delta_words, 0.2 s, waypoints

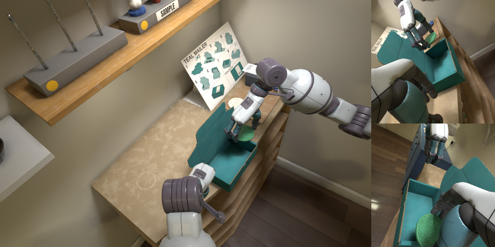R 130 729 577, 1 100 1, -88 1 -48, 74, tips 22 11 153, 30 105 155, 6 106 155. L -56 721 337, -19 98 7, -40 -1 -92, 35, tips 21 -31 153, 30 -86 155, 6 -86 155. Base. Camera 1722, -11 74 66, 99 14 0

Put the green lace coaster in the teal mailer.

R left 31 down 5 near 39 cw 1 close 15t501515499i500491500m500495499 L right 0 tipaway 0 open 1t500500500i500500500m500500500 B500500500
